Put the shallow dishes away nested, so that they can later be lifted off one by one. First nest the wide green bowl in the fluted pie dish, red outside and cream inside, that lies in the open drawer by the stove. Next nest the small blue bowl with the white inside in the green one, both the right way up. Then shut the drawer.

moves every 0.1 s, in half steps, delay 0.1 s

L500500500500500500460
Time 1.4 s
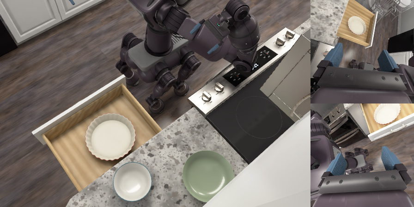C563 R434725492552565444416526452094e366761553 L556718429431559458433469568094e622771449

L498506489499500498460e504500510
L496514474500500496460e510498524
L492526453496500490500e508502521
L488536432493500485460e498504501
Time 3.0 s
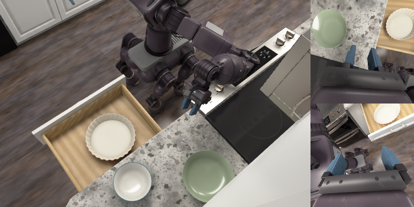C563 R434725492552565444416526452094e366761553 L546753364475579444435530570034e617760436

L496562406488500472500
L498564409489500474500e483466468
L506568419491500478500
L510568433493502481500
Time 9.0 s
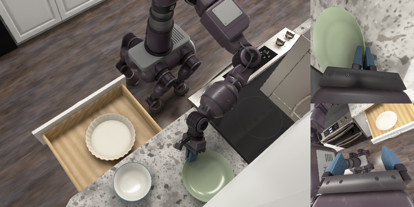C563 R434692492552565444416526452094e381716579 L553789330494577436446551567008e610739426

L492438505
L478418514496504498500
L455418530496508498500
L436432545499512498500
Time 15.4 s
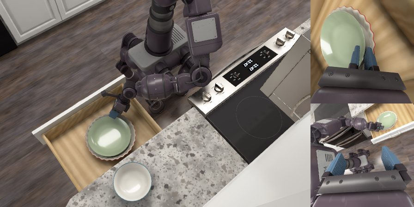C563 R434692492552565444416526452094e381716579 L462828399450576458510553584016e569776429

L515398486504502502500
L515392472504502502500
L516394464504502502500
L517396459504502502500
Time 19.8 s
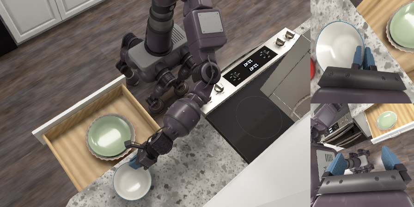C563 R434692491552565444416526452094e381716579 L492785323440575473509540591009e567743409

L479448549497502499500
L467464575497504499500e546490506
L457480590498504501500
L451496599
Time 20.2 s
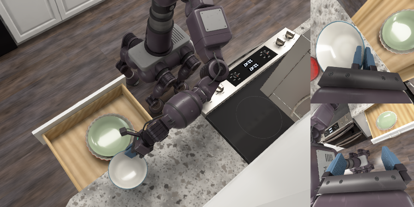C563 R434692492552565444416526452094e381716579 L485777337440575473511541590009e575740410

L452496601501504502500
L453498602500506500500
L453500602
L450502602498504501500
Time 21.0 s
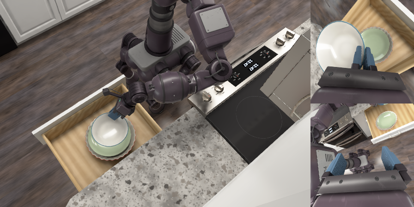C563 R434692492552565444416526452094e381716579 L465780379439575476515541590009e577744411

L466566573499504503500
L478588551499504503500
L489598531498504501500
L497608511
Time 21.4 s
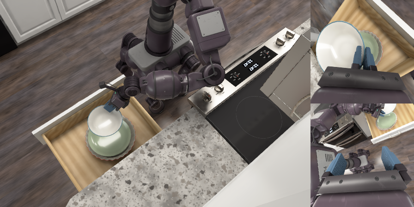C563 R434692492552565444416526452094e381716579 L460797390437575478517541589009e574756416

L501608502
L505600497
L506588494
L504566495
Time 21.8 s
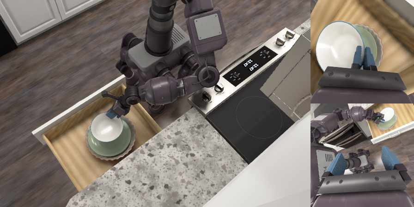C563 R434692492552565444416526452094e381716579 L460818390437575478518541589009e571765421

L503544498
L502520499
hold
L500498500
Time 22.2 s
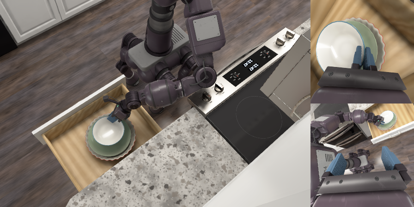C563 R434691492552565444416526452094e381716579 L460824390437575478518541589009e570768422

hold
L500502500
L501514497
L501528494501500502500
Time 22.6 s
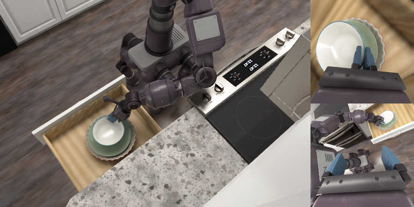C563 R434692492552565444416526452094e381716579 L460825390438575478518541589009e570768422

L500538493
L500538493
L501530497
L500518500
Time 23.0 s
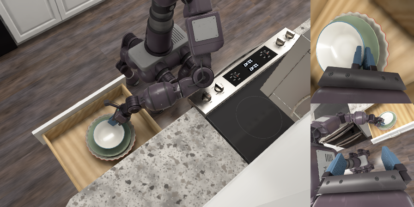C563 R434692492552565444416526452094e381716579 L460833388437575479518540590009e567771424

hold
hold
hold
L500502500500500500512
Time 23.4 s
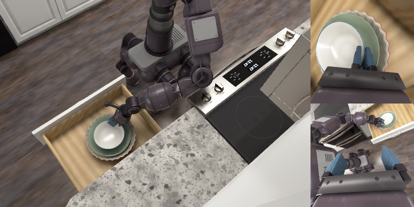C563 R434692492552565444416526452094e381716579 L460834388437575478517541590009e567771424

hold
hold
hold
hold
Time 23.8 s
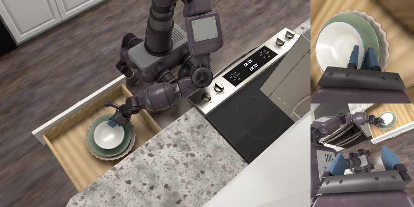C563 R434692492552565444416526452094e381716579 L460834388437575478518541590021e567771424

hold
L503484508
L504468514
L501448521
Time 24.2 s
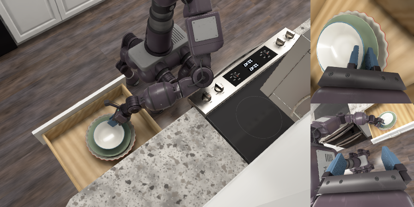C563 R434692492552565444416526452094e381716579 L461831390437575478517541590021e569770424

L493434526
L478416528
L462410530
L445412537499496498500
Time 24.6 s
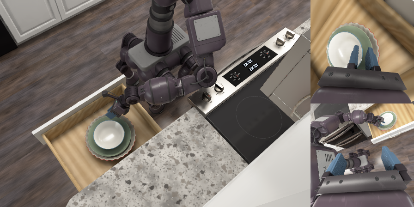C563 R434692492552565444416526452094e381716579 L457815396437574478517541590021e570767422

L434426541498492497500
L423448546497482495500
L418468546495472492500
L418484546491466489500
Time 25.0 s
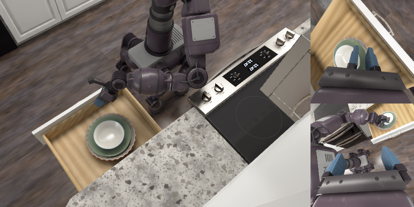C563 R434692492552565444416526452094e381716579 L444804404441576472510542590021e560769422

L423492543490464487500
L429500542492464486500e387502519
L434502541493464488500e387468497
L436504537490464487500e386448491
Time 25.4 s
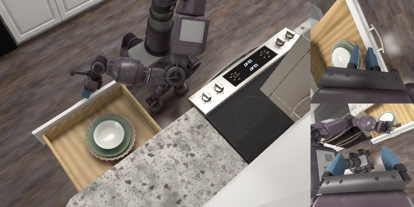C563 R434692492552565444416526452094e381716579 L426803414460578452489548587021e530772426

L441508537490464487500e386450505
L441516537491466489500e387458523
L446530534491466489500e390464538
L454548529492466486500e396470548
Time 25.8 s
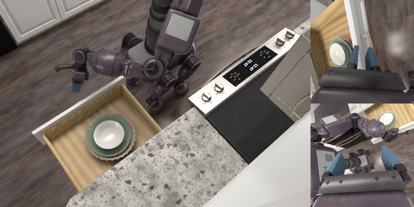C563 R434691492552565444416526452094e381716579 L414806421481577439472556578021e507763430

L464562522492464486500e402476559
L481576514493466488500e414482563
L494584506492468491500e423488569
L503580498492472491500e436492571
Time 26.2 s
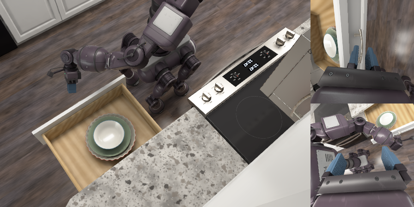C563 R434692492552565444416526452094e381716579 L409822424504573432459563566021e488759444

L505572497495478492500e443498575
L504562495497482495500e454504578
L505550497e465506569
L503534498500496500500e478506551
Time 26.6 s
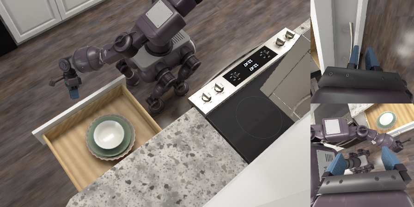C563 R434692492552565444416526452094e381716579 L410835423516571431454567558021e478759459

L501516497e489504528
L500508500e496504509
L500502500e499500498
Le499500498
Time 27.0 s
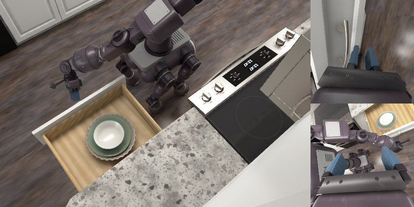C563 R434692492552565444416526452094e381716579 L410837423516571431453567558021e477759463

hold
L502500496500500500479
L511502488
L520504476
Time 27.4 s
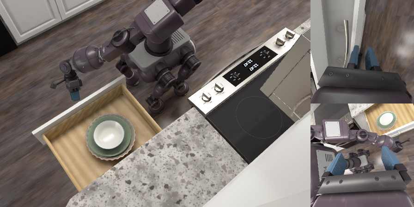C563 R434692492552565444416526452094e381716579 L411837422516571431453567558021e478759461

L527506467
L529504463
L533502458
L539502452
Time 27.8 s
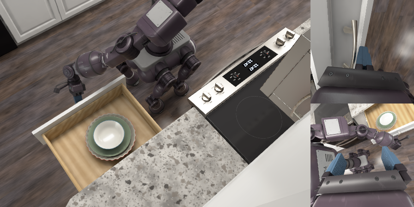C563 R434692492552565444416526452094e381716579 L417838415515571431453566558000e483759451

L551502435
L561502424
L569500414
L570500412
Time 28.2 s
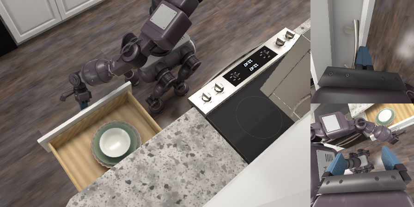C563 R434692492552565444416526452094e381716579 L428838402516571431453567558000e493758438

L572500408
L570500409
L572500408
L570500409
